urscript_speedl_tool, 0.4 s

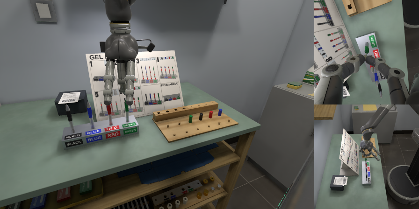R -107 206 521, 0 100 3, 3 3 -100, 0, tips 0 -16 177, 30 125 157, 0 7 176, -30 125 157. Camera 389, 1 46 89, 100 -3 0

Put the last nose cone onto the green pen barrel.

speedl(in_tool([0.002, 0.010, 0.022, 0.08, 0.00, 0.00]), a=5)
rq_move(255)
set_thumb([0.000, 0.000, 0.000])
set_index([0.000, 0.000, 0.000])
set_middle([0.000, 0.000, 0.000])
set_ring([0.000, 0.000, 0.000])
